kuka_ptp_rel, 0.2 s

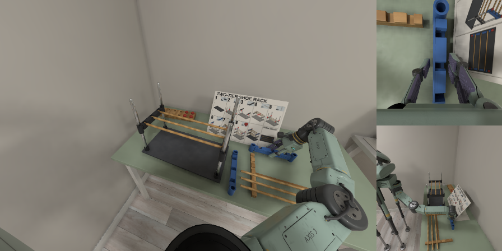R joints 53 81 -76 45 -83 91 -101, 841 -267 37, 10 38 -92, 99 2 12, 42. Torso joints 599. Base. Camera 236 29 619, 72 26 -64, 34 -94 0

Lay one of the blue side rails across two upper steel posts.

PTP_REL {A1 0.09, A2 -0.04, A3 -0.02, A4 0.16, A5 0.00, A6 0.01, A7 0.04}
GRIP(1.8)
